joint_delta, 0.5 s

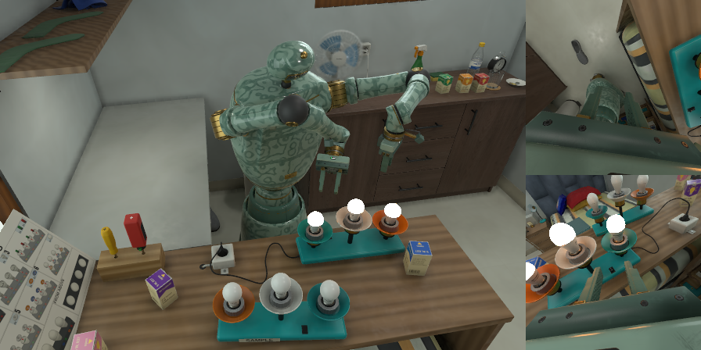R joints 134 -19 -118 107 -140 132 -70, 441 -23 161, 65 -60 -48, -68 -73 0, 40. L joints 127 57 -106 122 -109 104 59, 435 239 162, -1 -1 -100, 47 -88 1, 40. Torso joints 232. Base. Camera 1179 -632 949, -71 35 -61, 46 89 -3

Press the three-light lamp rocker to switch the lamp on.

done
